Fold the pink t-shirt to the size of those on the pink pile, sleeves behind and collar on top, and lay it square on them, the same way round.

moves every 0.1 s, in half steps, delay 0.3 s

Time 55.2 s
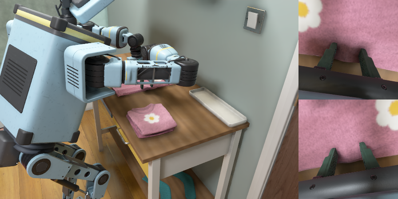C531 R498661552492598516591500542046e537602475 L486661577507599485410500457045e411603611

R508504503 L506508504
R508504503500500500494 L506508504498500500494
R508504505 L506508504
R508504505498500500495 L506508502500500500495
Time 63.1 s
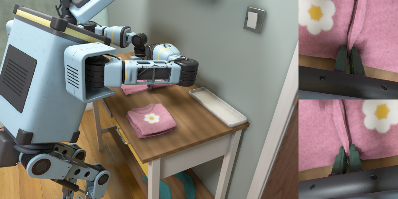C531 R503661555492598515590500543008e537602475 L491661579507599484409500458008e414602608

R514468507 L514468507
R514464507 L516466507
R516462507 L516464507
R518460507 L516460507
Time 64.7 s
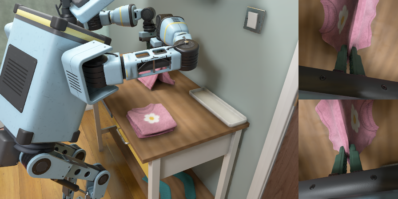C531 R515625560492598516590500543008e536585478 L504626585508598484410500457007e424585600

R504458502500496500500 L500458500
R502470502500494500500 L498470500500494500500
R502478504500492498500 L496478500502492500500
R499484508502488498500 L490484501502488500500
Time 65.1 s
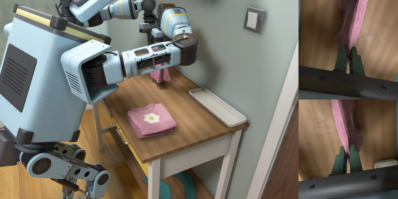C531 R517615561492598515589501545008e535581479 L504615585508598485411500454007e425579597

R495486512502484498500 L484486505500484498500
R491488517500480498500 L475488508500480496500
R486490521502476496500 L469488510502476496500e461488533
R484490525504472496500e488490523 L465490509502472496500e457488535
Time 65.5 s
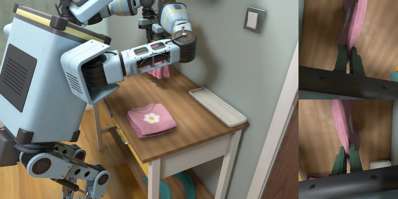C531 R517610562491598516585499552008e534578481 L502610585509599486415500448007e424576597

R482490527504470496500e488488525 L461490507502470496500e455488533
R480490531504468496500e486492531 L459488509504468496500
R478494532504466496500e486498531 L457492511504466496500
R477494534504466496500 L459494511504466496500
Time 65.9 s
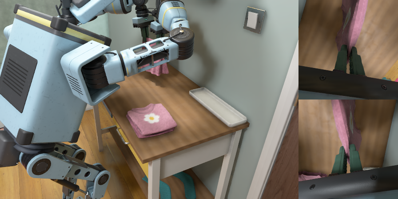C531 R514607567491598516574496567008e532577486 L495608587514598490426504433007e416574605

R475496534504466496500 L459494509504466496500
R476498532506466496500 L461494507504466496500
R478498532506468496500 L464496505506468498500
R478498530506470498500 L467498506506470498500
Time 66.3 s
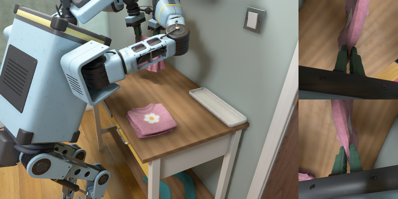C531 R509606574490598516554492584008e529576493 L486606589519598498446508416007e406571611

R478500528504470498500 L470498504504472498500
R480500529504472498500 L472500504504472498500
R478500528506472498500 L472500504504472498500
R478500528506474500500 L474500502504472500500
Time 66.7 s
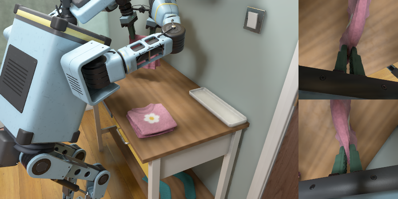C531 R504605581487598517532487594008e525576499 L478606590520598507468513406007e398569614

R478500528506474500500e480496525 L476500502504472500500e486486501
R478500526504472498500 L476500504504472500500e486482499
R476500526506472498500 L476498502506472500500
R476500528506472500500 L476498502506474500500
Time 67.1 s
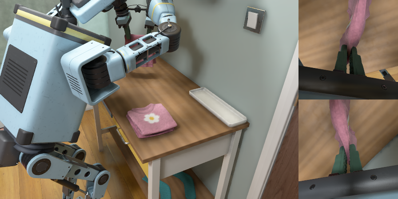C531 R499605588484597518512484598008e521577505 L472606591519597514488516402007e394567616

R478500528504472500500 L478500502504474500500
R474500528504472500500 L478500502504472500500
R474500528506474500500 L480500503506472500500
R474500526506474502500 L482500503506474500500
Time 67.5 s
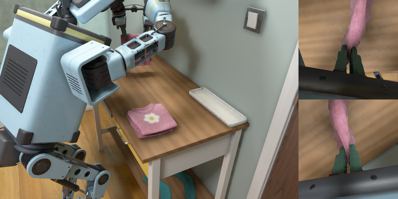C531 R494605594481597518491480598008e517577511 L467606592515597521509520402007e392564615

R476500524506474502500 L484500503504474500500
R478500522504478500500 L484498503504476502500
R481500519504482500500 L486498501504482502500
R485500513504486500500 L492500499502488500500
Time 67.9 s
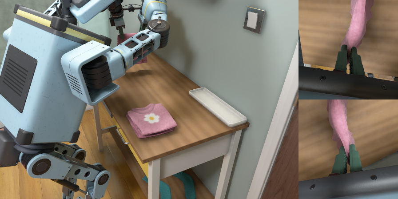C531 R488605600476596517471476593008e511577517 L462606592510596528528524407007e391562615

R493500508502492500500 L496502500500492500500
hold
L498500500500498500500
hold
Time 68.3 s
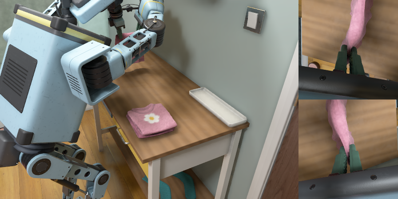C531 R484606603474595516460474588008e506578521 L460606592505595531540526412007e391561614

hold
R498500500
hold
R500500500
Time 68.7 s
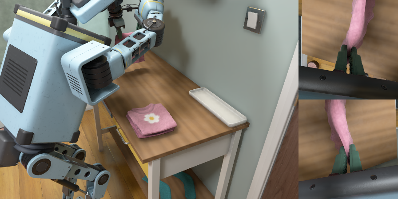C531 R484605603474595516460474588008e505578522 L460606592505595531541526412007e391561614

R500500500500498502500
hold
hold
hold
hold
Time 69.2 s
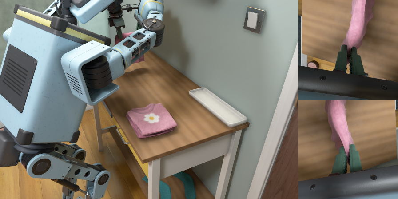C531 R484605603473595516459474587008e505578522 L460606593505595531541526412007e391561614

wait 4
B498498500
B495494500
B492489500
L502498496 B490485499
B487482499
B485479500
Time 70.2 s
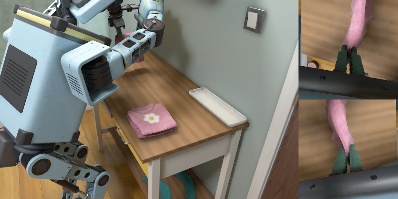C531 R484606603473595516459474587008e505578520 L460606592505595530541526412007e391561613

B483476500
B480473499
B478470499
B477467500
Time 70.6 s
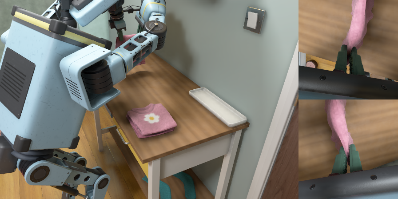C531 R486606593473595516459474588008e507578511 L462606582505595530541526412007e394561604

B476466500
B474465499
B473463499
B473462499
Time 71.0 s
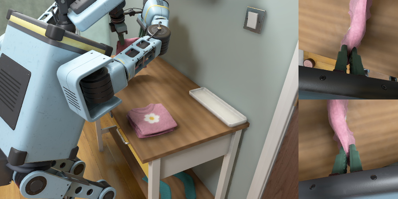C531 R490605577473595516459474588008e510578495 L465606566505595530540526412007e397561588

B473462499
B473462499
B473463499
B474464499
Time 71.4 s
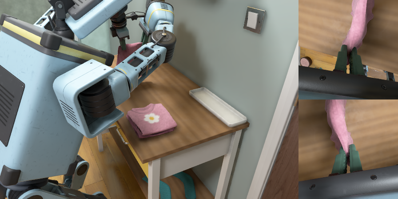C531 R494605557473595516460474588008e514578475 L469606546505595530540526412007e401561568

B475465499
B476466500
B477468500
B479471499
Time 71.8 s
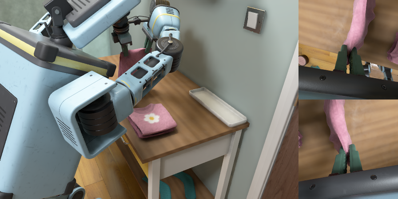C531 R498605537473595516460474588008e518578455 L473606526505595531540526412007e405561548

B481474499
B484477500
B486481500
B488484499
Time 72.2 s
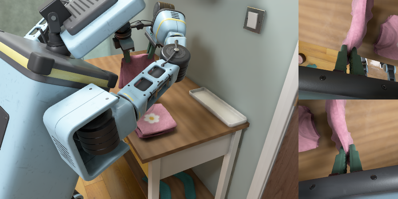C531 R501605519473595516460474588008e521578438 L477605509505595531540526412007e409561531

B491488499
B494491500
B497495500
hold
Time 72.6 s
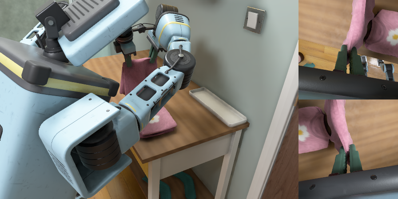C531 R504605509473595516460474588008e523578427 L479606498505595531540526412007e411561521

hold
hold
hold
hold
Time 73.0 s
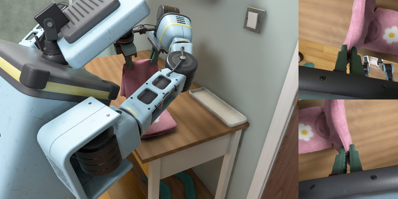C531 R504605506473595516460473588008e524578424 L480606495505595531540526412007e412561518

hold
hold
hold
hold
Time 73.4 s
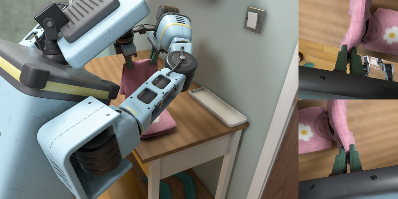C531 R504605506473595516460474588008e524578424 L480606495505595530540526412007e411561518

hold
hold
hold
hold
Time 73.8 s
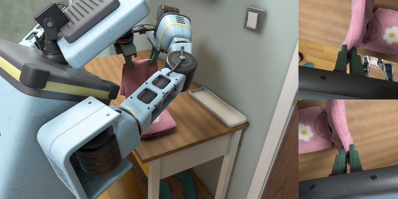C531 R504605506473595516460474588008e524578424 L480606495505595530540526412007e411561518

hold
hold
hold
hold
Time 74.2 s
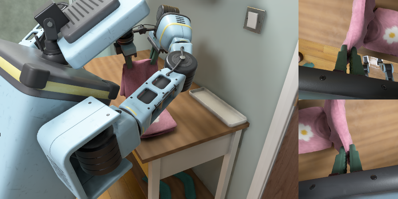C531 R504605506473595516460474588008e524578424 L480606495505595530540526412007e412561518

hold
hold
hold
hold
